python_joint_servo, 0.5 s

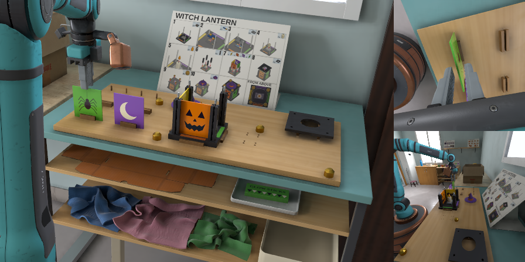R joints -21 4 103 -1 71 108, 651 225 131, 4 0 -100, 100 6 4, 18. Camera -422 -457 607, 86 27 -44, 33 -94 7
arm.servo_j([-0.370, 0.062, 1.799, -0.017, 1.239, 1.885])
arm.gripper.move(0.018)

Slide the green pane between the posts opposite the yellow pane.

arm.servo_j([-0.370, 0.072, 1.846, -0.018, 1.181, 1.887])
